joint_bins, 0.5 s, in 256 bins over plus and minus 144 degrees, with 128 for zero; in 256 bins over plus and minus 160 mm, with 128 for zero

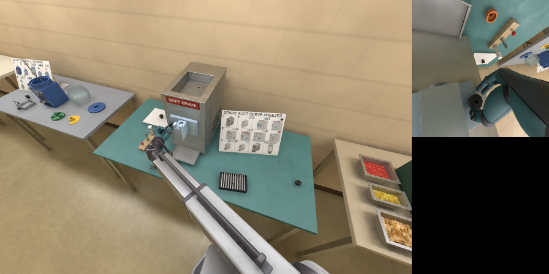R joints -62 76 233 -84 -42 -32, 598 651 265, 97 -18 16, 24 75 -62, 39, tips 15 20 122, 24 74 123, 6 75 122, -8 31 75, -18 31 68. Torso joints 704. Base. Head 21 48. Camera 26 202 961, 62 24 -75, 36 -93 0

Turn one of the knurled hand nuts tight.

127 130 160 142 111 77 109 128 128 128 128 128 128 128 128 128 128 128 128 128 128 129 128 128 128 128 128 128
